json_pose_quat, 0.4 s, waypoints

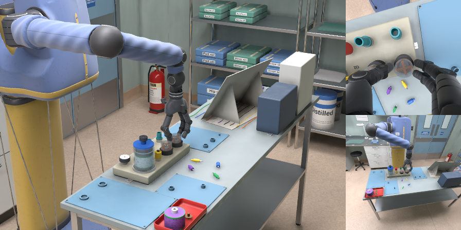R 674 30 52, 0 0 -100, 29 96 0, 50, tips 0 -37 176, 15 35 178, -15 35 178. Base. Camera 1766 -1876 1052, -46 80 -38, 87 50 0
{"arm": {"position": [0.674, 0.030, 0.052], "rotation": [0.001, -0.148, -0.989, 0.001], "gripper": 0.050, "thumb": [0.000, -0.037, 0.176], "index": [0.015, 0.035, 0.178], "middle": [-0.015, 0.035, 0.178]}, "base": [0.000, 0.000, 0.000]}

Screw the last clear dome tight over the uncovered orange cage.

{"arm": {"position": [0.675, 0.031, 0.053], "rotation": [0.002, 0.246, -0.969, 0.000], "middle": [-0.015, 0.036, 0.178]}}
